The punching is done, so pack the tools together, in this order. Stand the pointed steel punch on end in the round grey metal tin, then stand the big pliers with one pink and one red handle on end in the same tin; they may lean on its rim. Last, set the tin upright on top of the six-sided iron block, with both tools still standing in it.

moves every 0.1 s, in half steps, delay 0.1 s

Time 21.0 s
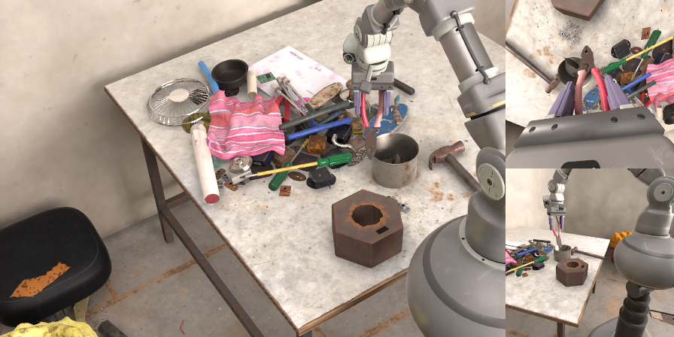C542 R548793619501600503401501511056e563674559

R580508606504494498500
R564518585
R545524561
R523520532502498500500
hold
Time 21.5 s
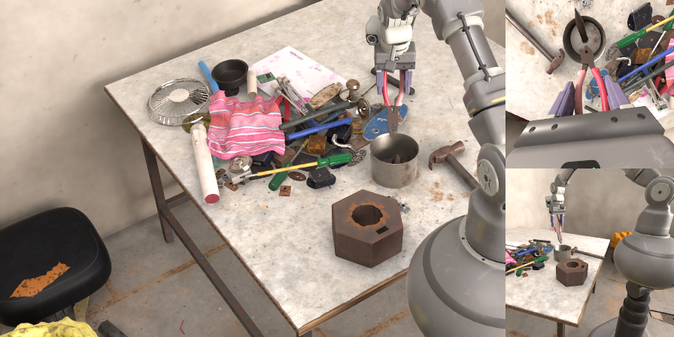C542 R563795639502600504400501508056e572685570

R502502504
hold
hold
R500520498
R498544496
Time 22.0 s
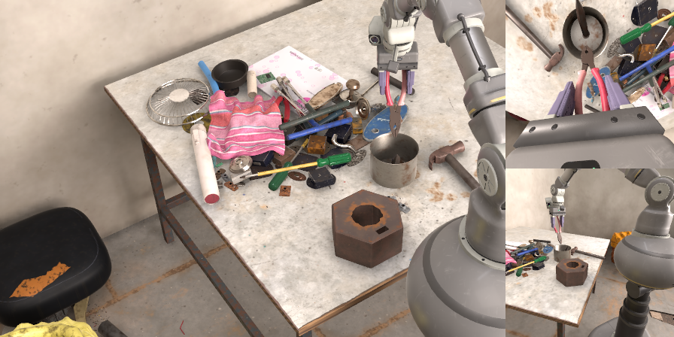C542 R564797641501600505400501508056e573687572

R498582496
R500606496
R500606492
R500588490
R500560488
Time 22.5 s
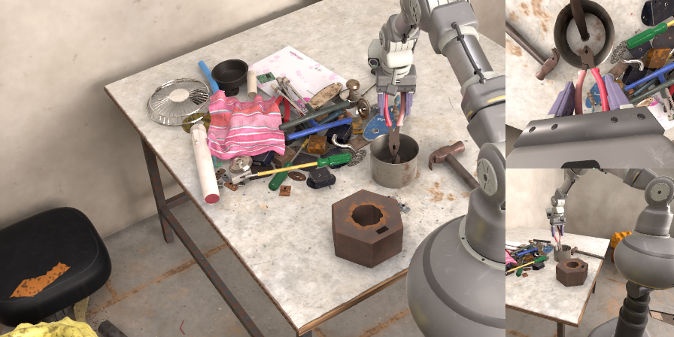C542 R564815641501600504400501508056e572697577

R500540488
R500522490
hold
hold
hold
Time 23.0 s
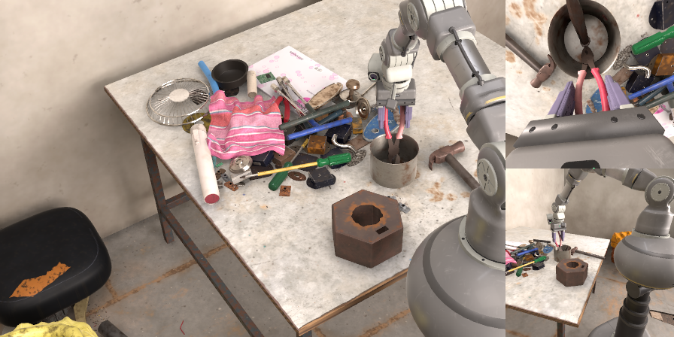C542 R564822639501600505400501508056e571702578

hold
R500500500500500500512
hold
hold
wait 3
R500492494
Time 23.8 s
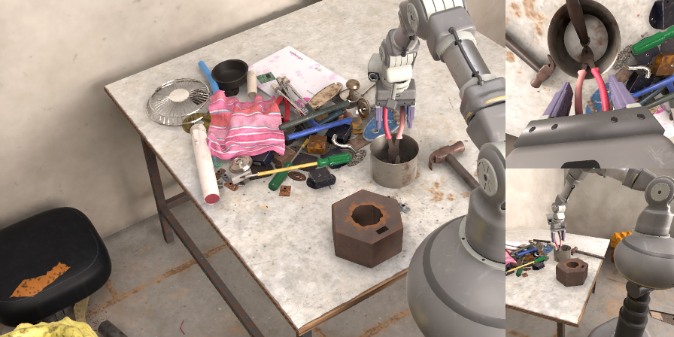C542 R564823639501600505400501508068e571702578

R498476484
R493468472500494500500
R485468460500484500500
R475482451498472500463
R469496449496462500500
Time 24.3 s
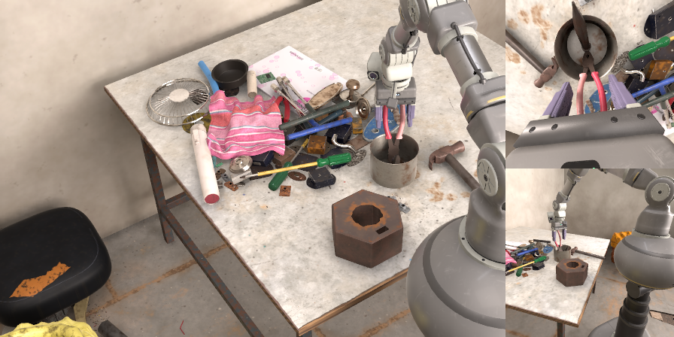C542 R563818634501600505400501503068e571697576

R465506449496456500500
R465512449494454500500
R463514451496452500500
R463516453496454500500
R465516455496456500500
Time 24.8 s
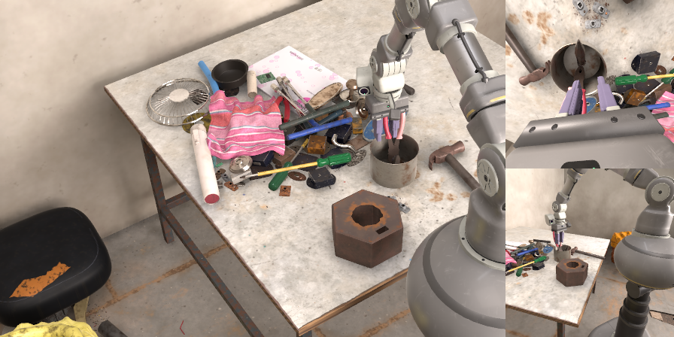C542 R555820623500600502405501468031e569693574

R469516459496460500500
R477512468496468500500
R486508482
hold
hold
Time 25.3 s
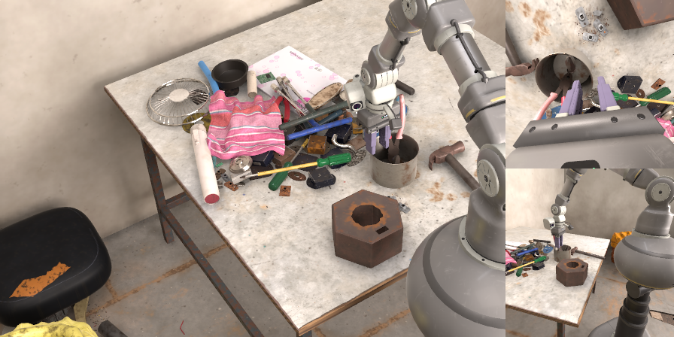C542 R551823617500600500414500450031e568693574

hold
R500520498
R500546498
R500578498
R500596500
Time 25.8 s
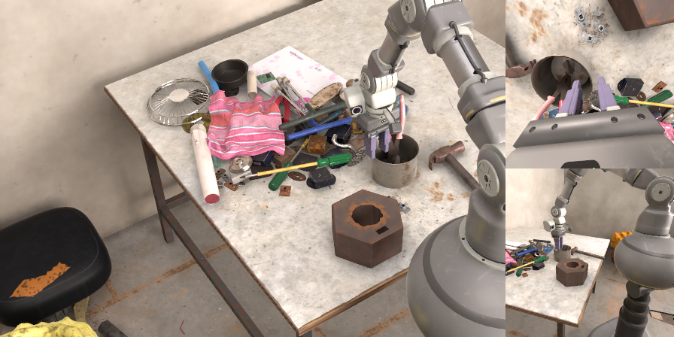C542 R550829617500600500414500450031e567698576

R500586500
R500564500
R500536500
hold
hold
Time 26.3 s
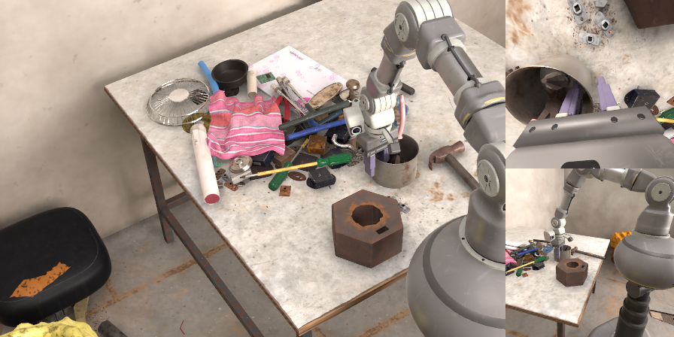C542 R550841617500600500414500450031e566708579

hold
hold
R500498500500500500470
hold
hold
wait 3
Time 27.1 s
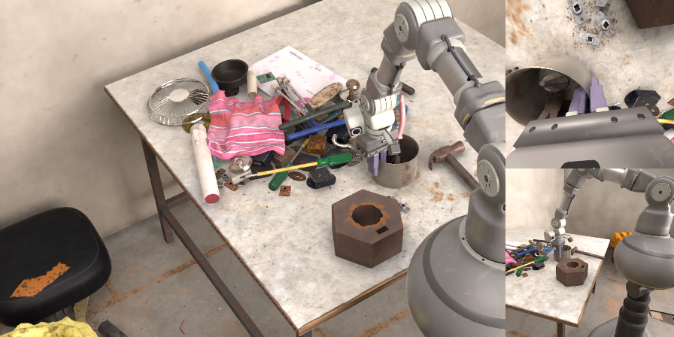C542 R550842617500600500414500450008e566709579

R500492498500500500500
R500478500502500498500
R500456500
R502430502504500494500
R502410498
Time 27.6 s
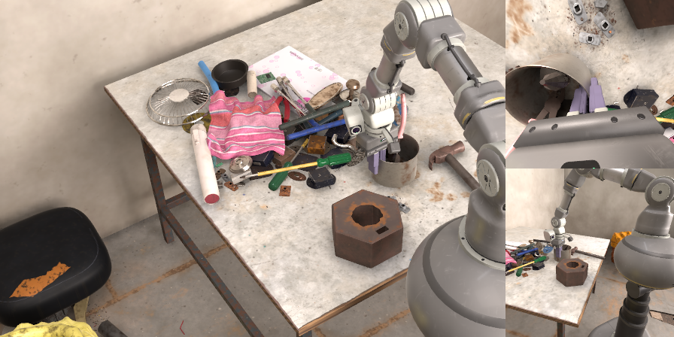C542 R550839617500600500414500449008e566707578

R500406496
R494414482502500496500
R483424458
R469434429
R460444405
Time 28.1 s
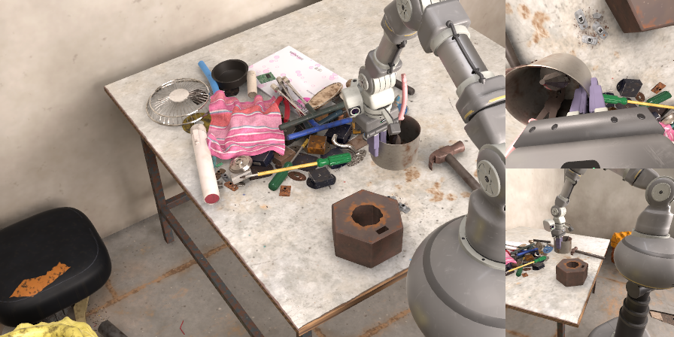C542 R549821613502600501414503449008e564689570

R454452389
R450462381
R449466377
R447472375
R447476375
